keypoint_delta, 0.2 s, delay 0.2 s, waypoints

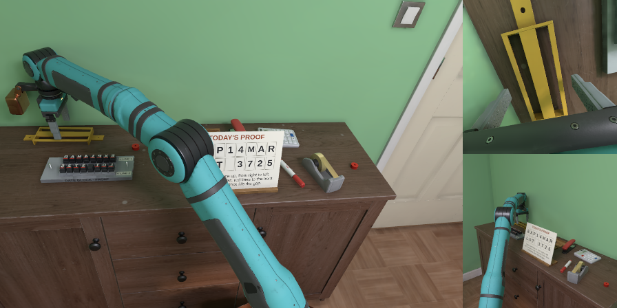R -508 693 902, 0 100 0, 11 0 -99, 96. Camera 745, 6 64 76, 100 -9 0

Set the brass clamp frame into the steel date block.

R499505500501500495501500504
